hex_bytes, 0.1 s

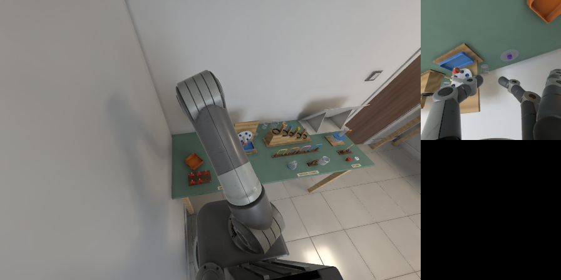R 76 791 571, 10 75 65, -93 -15 32, 32, tips 0 -29 176, 30 122 160, 0 27 178, -30 122 159. Base. Camera 998, 0 79 62, 100 0 0

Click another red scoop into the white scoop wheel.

84C8747B784F84971DC9F800800800800800800800800800800800800800800800
